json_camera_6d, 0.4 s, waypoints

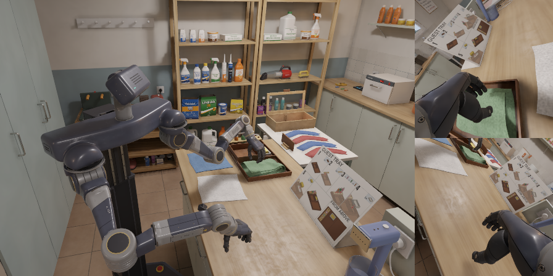R 102 398 1027, -1 90 45, 70 -31 64, 68, tips 15 5 124, 21 88 125, 4 88 125, -13 88 122, -27 87 110. L 280 128 1607, 0 90 44, -72 -30 62, 36, tips 15 -22 124, 21 -72 125, 4 -72 125, -13 -73 122, -27 -75 109. Base. Camera 927, 1 -90 -45
{"right": {"position": [0.102, 0.398, 1.027], "rotation": [-0.713, -0.318, 0.625, 0.701, -0.311, 0.642], "gripper": 0.068, "thumb": [0.015, 0.005, 0.124], "index": [0.021, 0.088, 0.125], "middle": [0.004, 0.088, 0.125], "ring": [-0.013, 0.088, 0.122], "little": [-0.027, 0.087, 0.110]}, "left": {"position": [0.280, 0.128, 1.607], "rotation": [-0.689, 0.319, -0.651, -0.725, -0.299, 0.620], "gripper": 0.036, "thumb": [0.015, -0.022, 0.124], "index": [0.021, -0.072, 0.125], "middle": [0.004, -0.072, 0.125], "ring": [-0.013, -0.073, 0.122], "little": [-0.027, -0.075, 0.109]}, "base": [0.000, 0.000, 0.000]}

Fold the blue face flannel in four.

{"right": {"position": [0.102, 0.398, 1.027], "rotation": [-0.713, -0.319, 0.625, 0.701, -0.312, 0.641], "gripper": 0.068, "thumb": [0.015, 0.005, 0.124], "index": [0.021, 0.089, 0.125], "middle": [0.004, 0.088, 0.125], "ring": [-0.013, 0.088, 0.122], "little": [-0.028, 0.090, 0.109]}, "left": {"position": [0.278, 0.113, 1.608], "rotation": [-0.585, 0.355, -0.729, -0.811, -0.235, 0.536], "gripper": 0.040, "thumb": [0.015, -0.019, 0.125], "index": [0.021, -0.074, 0.126], "middle": [0.004, -0.074, 0.126], "ring": [-0.013, -0.075, 0.122], "little": [-0.027, -0.077, 0.109]}, "base": [0.000, 0.000, 0.000]}
